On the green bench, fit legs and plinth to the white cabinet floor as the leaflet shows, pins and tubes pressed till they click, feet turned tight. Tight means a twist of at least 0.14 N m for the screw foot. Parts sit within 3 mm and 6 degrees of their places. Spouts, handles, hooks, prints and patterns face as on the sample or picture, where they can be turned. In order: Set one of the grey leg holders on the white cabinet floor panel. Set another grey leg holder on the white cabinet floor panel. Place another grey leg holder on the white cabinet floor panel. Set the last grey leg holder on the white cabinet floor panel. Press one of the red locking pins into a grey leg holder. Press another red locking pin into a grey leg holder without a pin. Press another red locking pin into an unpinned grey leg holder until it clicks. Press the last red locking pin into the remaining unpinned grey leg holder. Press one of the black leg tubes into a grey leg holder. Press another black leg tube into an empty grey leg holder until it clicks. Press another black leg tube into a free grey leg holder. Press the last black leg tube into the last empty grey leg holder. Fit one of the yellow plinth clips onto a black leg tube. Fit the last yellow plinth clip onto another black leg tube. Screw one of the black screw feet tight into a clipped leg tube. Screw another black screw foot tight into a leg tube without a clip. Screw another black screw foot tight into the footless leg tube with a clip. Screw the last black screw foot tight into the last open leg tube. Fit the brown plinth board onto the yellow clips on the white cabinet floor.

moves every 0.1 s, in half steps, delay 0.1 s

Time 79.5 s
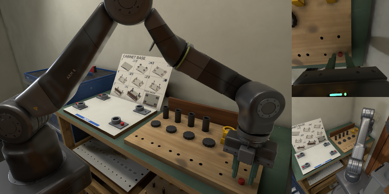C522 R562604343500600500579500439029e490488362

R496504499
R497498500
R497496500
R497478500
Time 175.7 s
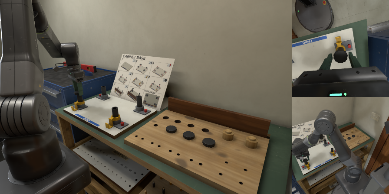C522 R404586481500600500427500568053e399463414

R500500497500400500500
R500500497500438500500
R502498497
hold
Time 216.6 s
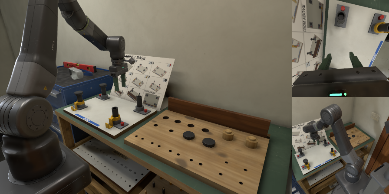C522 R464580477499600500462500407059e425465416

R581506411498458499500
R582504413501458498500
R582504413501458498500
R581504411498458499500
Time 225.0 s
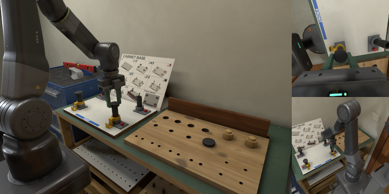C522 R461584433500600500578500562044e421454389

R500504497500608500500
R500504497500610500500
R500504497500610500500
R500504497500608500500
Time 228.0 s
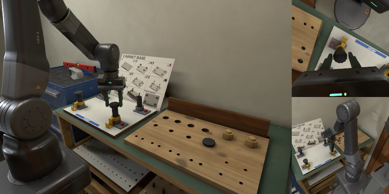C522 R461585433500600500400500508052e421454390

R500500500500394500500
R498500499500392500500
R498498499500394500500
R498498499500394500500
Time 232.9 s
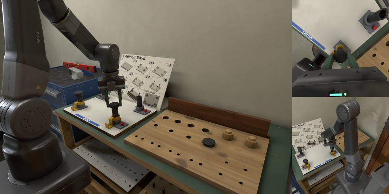C522 R461585433500600500600500505044e421454390

R500500497499608502500
R498502499500608500500
R498500499500608500500
R498500499500608500500
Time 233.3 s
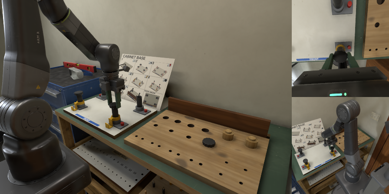C522 R461585433500600500572500431044e421454390

R498500499500606500500
R498500499500606500500
R498500499499608502500
R498500499499608502500
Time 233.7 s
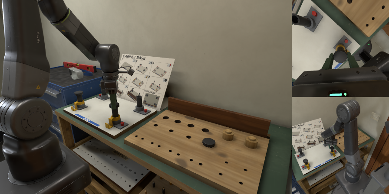C522 R461585433500600500509500400044e421454390

R498500499500608500500
R498500499500608500500
R498500499500608500500
R498500499500606500500
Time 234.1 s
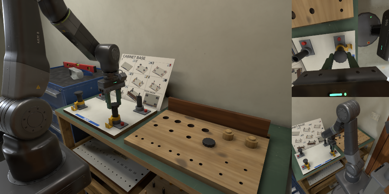C522 R461585433500600500433500426044e421454390

R498500499500606500500
R500500500500608500500
R500500500500584500500
R500500500500540500500
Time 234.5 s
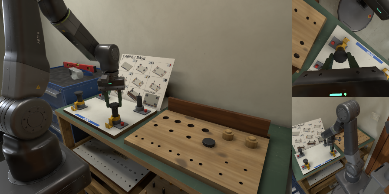C522 R461585433500600500400500506044e421454390

hold
hold
R498500499500498500508
hold
hold
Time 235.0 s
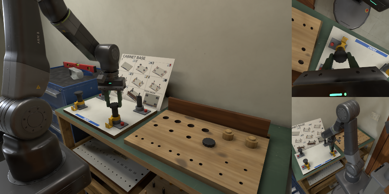C522 R461585433500600500401500515044e421454391

hold
R501500498500494500500
R501500498500456500500
R500500500500414500500
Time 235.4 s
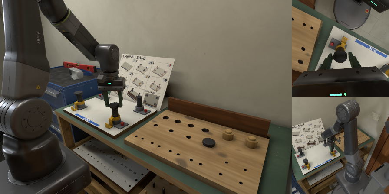C522 R461585433500600500401500513052e421454391

R498498499500396500500
R498498499500394500500
R498500499500392500500
R500500500500392500500
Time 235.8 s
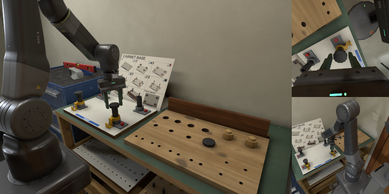C522 R461585433500600500417500444052e421454390

R501500498500394500500
R501500498500394500500
R498498499500392500500
R498498499500392500500
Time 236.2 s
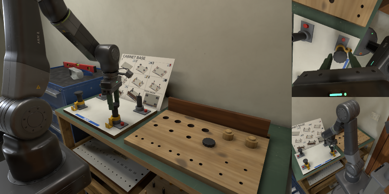C522 R461585433500600500474500403052e421454391

R498500499500392500500
R501500498498394499500
R501500498498394499500
R500500500500392500500
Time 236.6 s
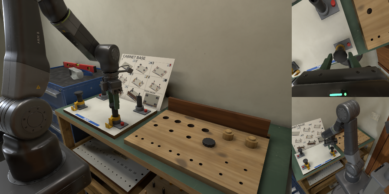C522 R461585433500600500561500421052e421454391

R500498500500392500500
R498498499500394500500
R498500499500394500500
R498500499500392500500
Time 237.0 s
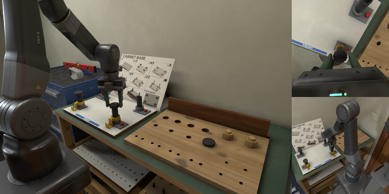C522 R461585433500600500600500490052e421454391

R501500498500392500500
R501498498500392500500
R498498499500392500500
R498500499500394500500
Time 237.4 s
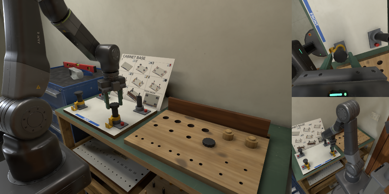C522 R461585433500600500575500566052e421454391

R500500500500394500500
R500500500501392498500
R500500497501392498500
R500498497500394500500
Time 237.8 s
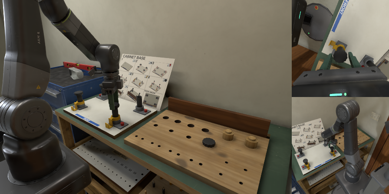C522 R461585433500600500513500599052e421454391

R500498500500394500500
R500500500500400500500
R498500499500438500500
R498500499500478500500
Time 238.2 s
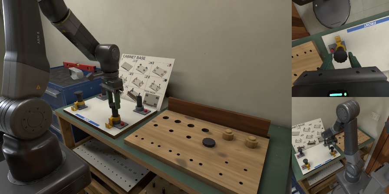C522 R461585433500600500437500578052e421454391

hold
R501498498500500500489
hold
R500500500
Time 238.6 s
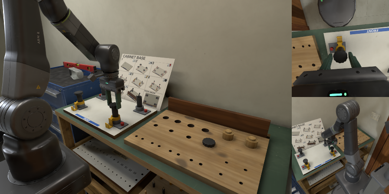C522 R461585433500600500424500565052e421454391

hold
R498500499500508500500
R498500499500546500500
R498500499500586500500
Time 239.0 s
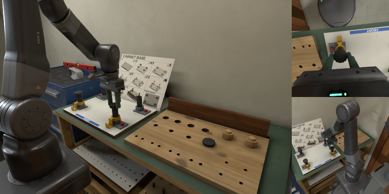C522 R461585433500600500424500565044e421454391

R498500499500604500500
R498500499500608500500
R498500499500608500500
R500500500500608500500
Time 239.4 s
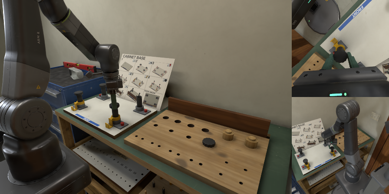C522 R461585433500600500489500599044e421454391

R500500500500606500500
R500500497500606500500
R500500497500608500500
R500500497500608500500
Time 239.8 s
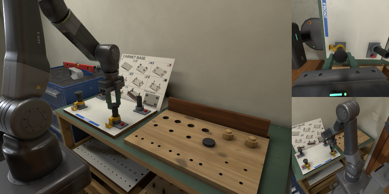C522 R461585433500600500556500583044e421454391

R498500499500608500500
R498500499500608500500
R498500499500606500500
R498500499500606500500
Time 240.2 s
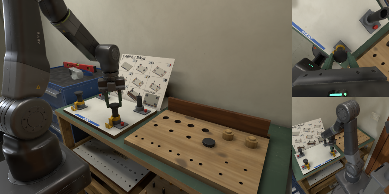C522 R461585433500600500600500505044e421454391

R500500497500608500500
R500500497500608500500
R498502499499608502500
R498502499499608502500
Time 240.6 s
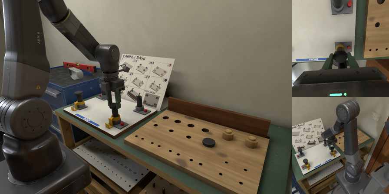C522 R461586433500600500572500431044e421454391

R498500499500608500500
R500500497500606500500
R500500497500606500500
R498500499500608500500
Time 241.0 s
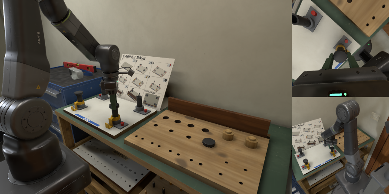C522 R461586433500600500499500400044e421454391

R498500499500608500500
R500500500500608500500
R500500500500606500500
R498500499500606500500
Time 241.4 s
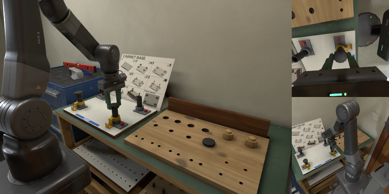C522 R461586433500600500426500433044e421454391

R500500497500608500500
R500500497500600500500
R500500500500562500500
R500500500500522500500
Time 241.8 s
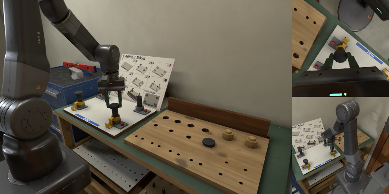C522 R461586433500600500400500506044e421454391

hold
hold
R498500499500500500508
hold
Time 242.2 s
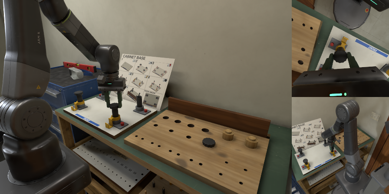C522 R461586433500600500401500515044e422454391

hold
hold
R501500498500492500500
R501500498500454500500
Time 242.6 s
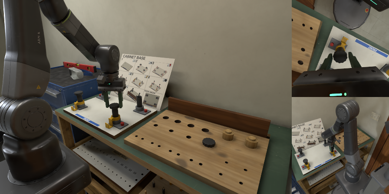C522 R461586433500600500401500515052e421454391

R500498500500414500500
R498498499500396500500
R498500499500394500500
R498500499500392500500
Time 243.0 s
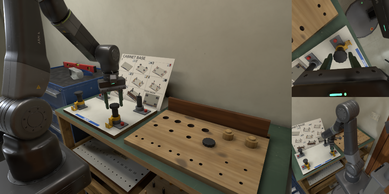C522 R461586433500600500412500453052e421454391

R500500500500392500500
R501498498500394500500
R501498498500394500500
R498500499500392500500
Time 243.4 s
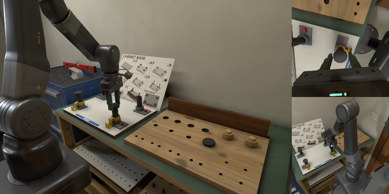C522 R461586433500600500474500403052e422454391

R498500499500392500500
R498500499500392500500
R500500500500394500500
R500500500500394500500
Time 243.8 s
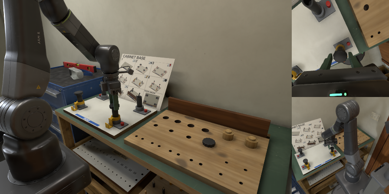C522 R461586433500600500553500415052e421454391

R501498498500392500500
R500498497500392500500
R498500499500394500500
R498500499498394499500
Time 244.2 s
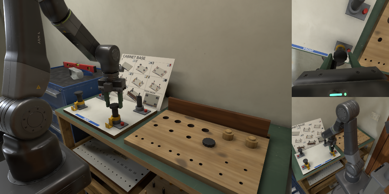C522 R461586433500600500596500471052e422454391

R500500500500392500500
R500498500500392500500
R501498498501392498500
R500500497500392500500
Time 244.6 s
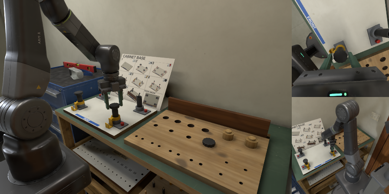C522 R461586433500600500581500558052e422454391

R498500499500394500500
R500500500500394500500
R498498499500392500500
R498498499500392500500
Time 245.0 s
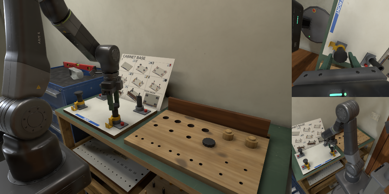C522 R461586433500600500523500597052e422454391

R501500498500394500500
R501500498500394500500
R500500500500400500500
R498498499500438500500
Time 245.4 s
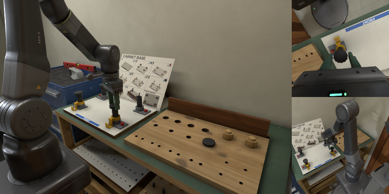C522 R461586433500600500445500584052e422454391

R498500499502478501500
hold
R501500498500502500489
hold
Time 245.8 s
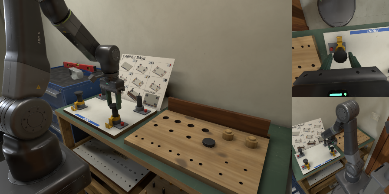C522 R461586433500600500424500565052e422454391

R498498499
hold
hold
hold
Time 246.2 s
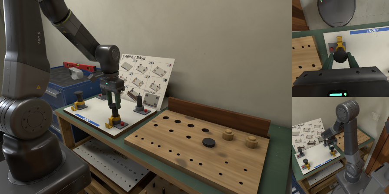C522 R461586433500600500424500565044e422454391

R500500500500506500500
R500500500500546500500
R498500499500588500500
R500500497500606500500
R500500497500608500500
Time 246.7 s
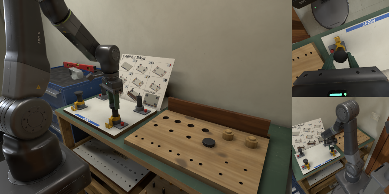C522 R461586433500600500451500587044e422454391

R498500499500608500500
R498500499500610500500
R500500497500610500500
R501500498500610500500
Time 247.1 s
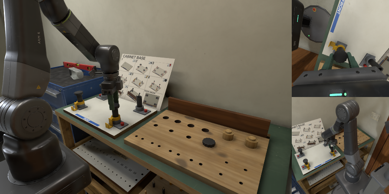C522 R461586433500600500531500595044e422454391

R500500500500610500500
R500500500500608500500
R498500499500608500500
R500500497499610502500
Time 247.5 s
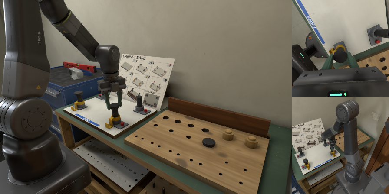C522 R461586433500600500586500550044e422454391

R500500497499610502500
R498500499500610500500
R498500499500608500500
R498500499500608500500
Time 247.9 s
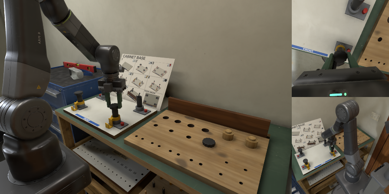C522 R461586433500600500595500470044e422454391

R498500499500610500500
R498500499500610500500
R498500499500610500500
R498500499500610500500
